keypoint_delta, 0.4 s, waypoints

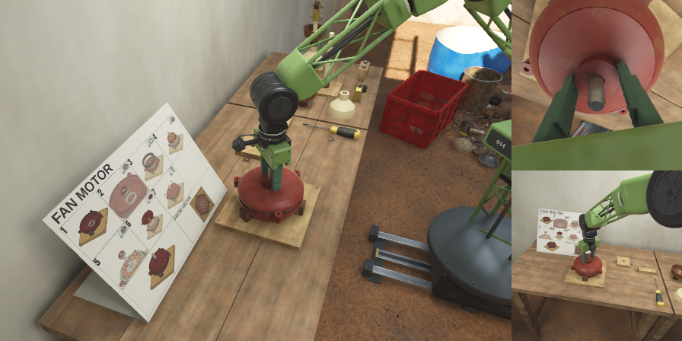R 36 628 692, 0 100 0, -41 0 91, 50. Base. Camera 728, 0 65 76, 100 0 0

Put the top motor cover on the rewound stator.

R500503500496500510504500492 B500500500
